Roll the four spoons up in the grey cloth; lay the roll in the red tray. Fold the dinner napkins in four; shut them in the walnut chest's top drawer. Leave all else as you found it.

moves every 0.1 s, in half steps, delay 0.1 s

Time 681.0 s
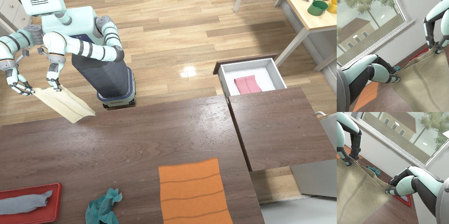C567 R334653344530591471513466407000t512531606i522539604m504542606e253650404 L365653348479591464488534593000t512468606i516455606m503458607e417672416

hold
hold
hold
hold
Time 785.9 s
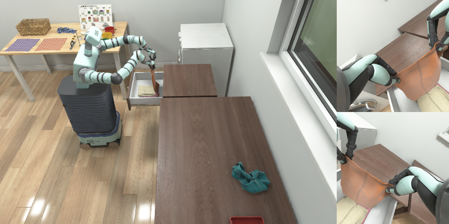C545 R456806691501597526600499499000t514534605i520544606m503542606e393777616 L456806724502597474400502500000t511470605i514459605m504459606e390787793

R462524500501500514500 L462524500501500514500
R462526500501500514500 L462526500501500514500
R462526500499500513500e498502496 L462526500501500514500
R460528499499500513500e495502490 L460526502499502513500
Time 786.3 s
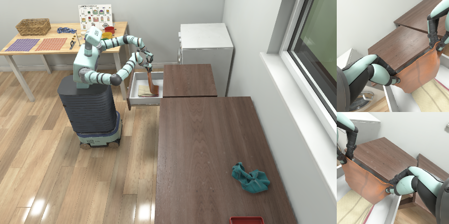C545 R448812691492596526600509499000t514534605i520544606m503542606e392778614 L448812724492596475400491500000t511470605i514459605m504459606e389788796

R459528501501500514500 L459528501499502513500
R456530501501498514500 L456530501501500514500
R456530501501498511500 L456530501499500513500
R456530501501500511500 L455532499499500513500
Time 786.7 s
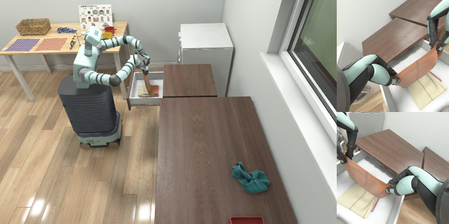C545 R438820691482595526598518500000t514534605i520544606m503542606e391778612 L439819724482595474402482500000t511470605i514459605m504459606e388790799

R456530498499500513500 L456532501502500513500
R455532499499500513500 L456530501501500511500
R456532501499500513500 L456530501499500513500
R456530501499500513500 L456532501501500514500
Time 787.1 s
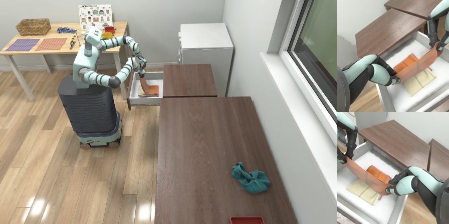C545 R429827691474593526596527500000t514534605i520544606m503542606e390780609 L429827724474593474404473500000t511470605i514459605m504459606e386792802

R455530499499500513500 L455530499499500513500
R455528499501500511500 L455528499501500511500
R455526499501500511500 L455526499501500511500
R455526499499500513500 L455524499499500513500
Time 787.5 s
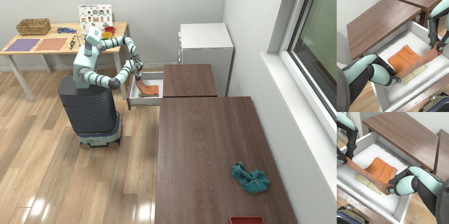C545 R419834691466590526593536500000t514534605i520544606m503542606e389782608 L419834724465590475407464500000t511470605i514459605m504459606e384794805

R456524501499500513500 L456524501499500513500
R459522501501500511500 L458524502501500511500
R462520500501500511500 L460520502502500510500
R470514500500500508500 L470514500500500508500
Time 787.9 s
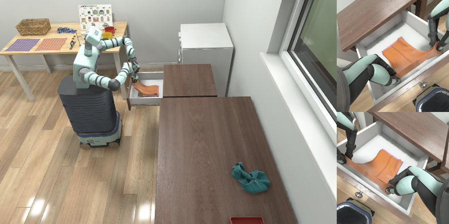C545 R409840691458587526590544499000t514534605i520544606m503542606e389784607 L409840724458587474410456500000t511470605i514459605m504459606e383796807

R480508501 L482508499
R489502501500500503500 L490502499500502503500
hold
R499498499
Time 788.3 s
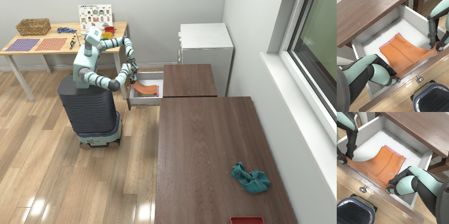C545 R406842691455585526588547499000t514534605i520544606m503542606e389786606 L406842724454585475412453500000t511470605i514459605m504459606e383797807

hold
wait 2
R504498501 L504498501
R511500502 L511500502
R520502502 L520504502
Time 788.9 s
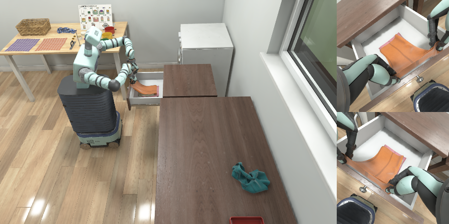C545 R406842691455585526588547499000t514534605i520544606m503542606e389786606 L407842724454585475412453501000t511470605i514459605m504459606e383797807

R530504503 L527506503
R534510504 L534508504
R534514504 L536512505500498500500
R534516504500500500500 L534518504
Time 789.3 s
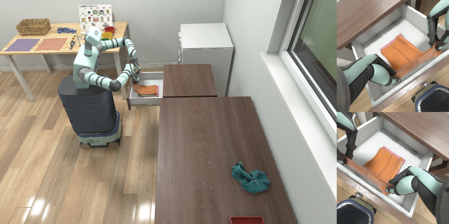C545 R413844692454585526588548499000t514534605i520544606m503542606e390788608 L413844725454585475412453501000t511470605i514459605m504459606e383799806

R533520503 L533520503499500501500
R533522503500500500500 L534522504
R536522503500500503500 L536522503500500500500
R536522503 L534522501501500501500
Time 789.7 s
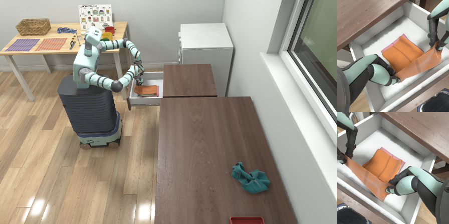C545 R421849692454585526588548500000t514534605i520544606m503542606e392792611 L421849726453584474413451501000t511470605i514459605m504459606e384803803

R533522503 L533522503
R533522503500500500500 L533522503500500500500
R531520504 L533520503
R531518501 L530518503500500500500
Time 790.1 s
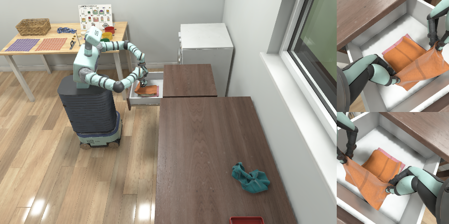C545 R429855693452584526587550500000t514534605i520544606m503542606e394796616 L429855726452584475413450501000t511470605i514459605m504459606e386806799

R528518499500500500500 L528516501
R527516500 L528516499500498500500
R527514500 L528516499
R527516500500502500500 L527516500500500500500
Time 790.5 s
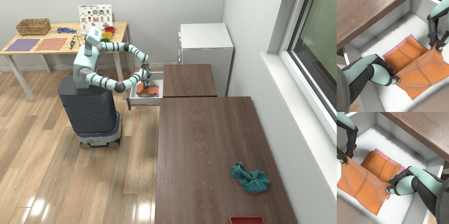C545 R436859693451583526586551500000t514534605i520544606m503542606e395800619 L436859726451583475414449500000t511470605i514459605m504459606e388809795

R527516500 L527514500
R527516500500500500500 L527514500
R528516499 L527516500
R527516500 L527516500
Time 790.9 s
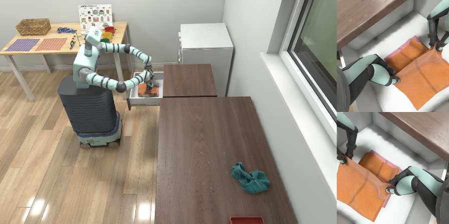C545 R443864693451583526586551500000t514534605i520544606m503542606e397803624 L443864726450583475414449500000t511470605i514459605m504459606e389811789

R527514500 L527514500500500500500
R527514500 L527514500
R524512500500500500500 L524514500
R516508501 L516510501
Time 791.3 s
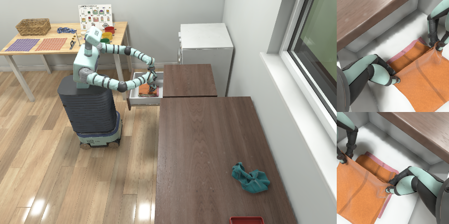C545 R449868693450583526586551500000t514534605i520544606m503542606e398806629 L449868726450583475414448501000t511470605i514459605m504459606e391813782

R508504500 L508504500
R503500500
hold
hold
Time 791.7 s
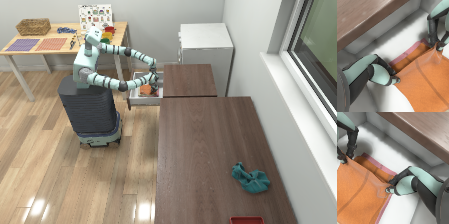C545 R452870693450583526586552500000t514534605i520544606m503542606e398807632 L452870726450583474414449500000t511470605i514459605m504459606e391814779

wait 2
Rt500515495i497490496m500497498 Lt503484494i502509496m500504497
Rt499503498i498499499m500505499 Lt502494498i503500500m500495499
Rt499490499i499512500m500513500 Lt501506499i503487501m500487500
Rt499485499i499515500m500513500 Lt501510499i502484501m500487500
Rt500484500i499514499m500513501 Lt500512500i501480500m500487500
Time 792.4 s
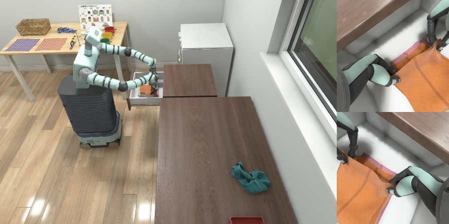C545 R452870693450583526586552500005t513531604i518549606m503549605e398807632 L452870726450583475414449500006t512471604i517453606m504451605e391814779

Rt500491500i499507499m500507500 Lt500507500i500491499
Rt500497500i500501499 Li500497499m500496500
Lm500499500
hold
hold
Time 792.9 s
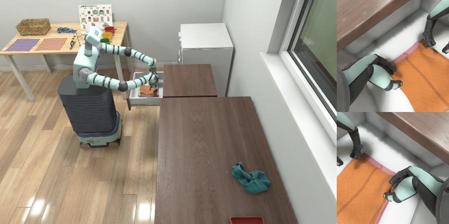C545 R452870693450583526586552500026t513520604i518559605m503558605e398807632 L452870726450583475414449500027t513480604i518441605m504441605e391814779

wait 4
L499496501
R500494500500500497500 L501494501500500497500
R506492500501500490500 L506492500500500492500
R510492501501500484500 L508492500501500484500
R510492501499500480500 L510492498499500480500
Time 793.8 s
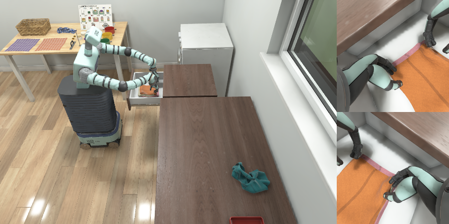C545 R454869693454585526588547500026t513520604i518559605m503559605e398807632 L454869726454585475412453500027t513480604i518441605m504441605e391813780

R513490501499500477500 L513490501499500477500
R513488501502500477500 L511488502500500476500
R508484500500500479500 L508484500500500479500
R503480500499500480500 L503478500501500482500
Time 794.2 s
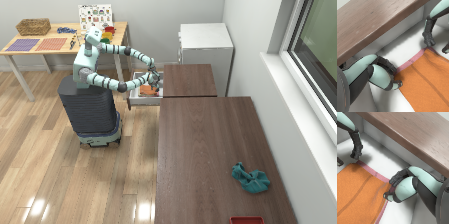C545 R457868693469591526595532500026t513520604i518559605m503559605e397807628 L457868726469592475405468500027t513480604i518441605m504441605e390814784

R497472500501500484500 L496472499501500484500
R490466499501500487500 L492468500499500486500
R487462499501500487500 L486464501498500487500
R483460498499500489500 L480458501499500489500
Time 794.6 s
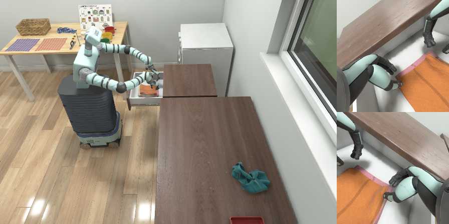C545 R457862693480594526598521500026t513520604i518559605m503559605e396804624 L457862726480595475402480500027t513480604i518441605m504441605e389813789

R476454500499500489500 L477454501499500489500
R473450500499500489500 L473450500499500489500
R469448499499500489500 L469448502501500490500
R470446494498500490500 L469446507502500491500
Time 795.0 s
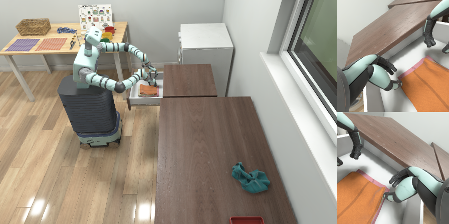C545 R453852693489596526599511500026t513520604i518559605m503559605e395799618 L453852726489596474401489500027t513480604i518441605m504441605e387810796

R475444486497498489500 L472444516504500490500
R480444477494498489500 L477442525508498488500
R484442467491498489500e487460475 L479440535511498488500
R487440461488498489500 L479440541512498489500
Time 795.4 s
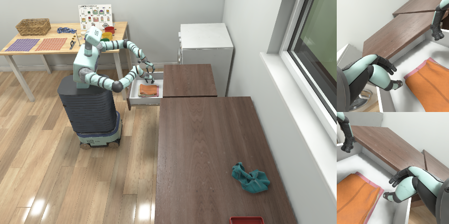C545 R448841689498597522600502500026t513520604i518559605m503559605e393793612 L448840731498598479400498499027t513480604i518441605m504441605e385804802

R488438460487496488500 L481440542512496489500
R490442461488496489500 L482442543512496489500
R490446461490498491500 L482446541511498491500
R491454468490498491500 L486454530510498492500
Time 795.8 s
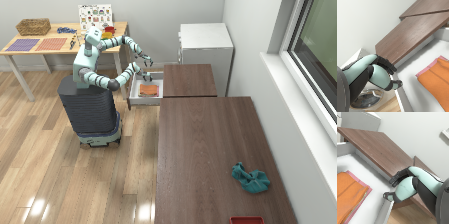C545 R446828679506599514600494503026t512520604i518559605m503559605e388784606 L444828741507599488400506497027t513480604i518441605m504441605e381796810

R493468478493498493500 L491468522507498495500
R497480489 L494480513504498496500
R498490496
L499496501500500500500
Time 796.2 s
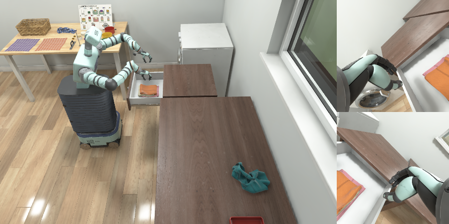C545 R445822675510599510599490504026t512520604i518559605m503559605e385780602 L442822745511599492401511496027t513480604i518441605m504441605e378791813

hold
hold
B500499500
B501493500
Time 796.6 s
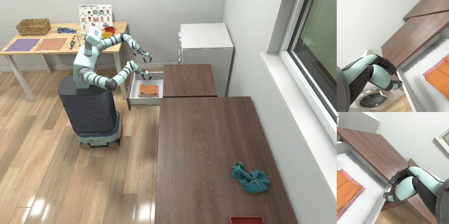C545 R445822675510599509599490504026t512520604i518559605m503559605e385780602 L443822745511599492401511496027t513480604i518441605m504441605e378791813

B503485500
B504476499
B505468499
B507461499
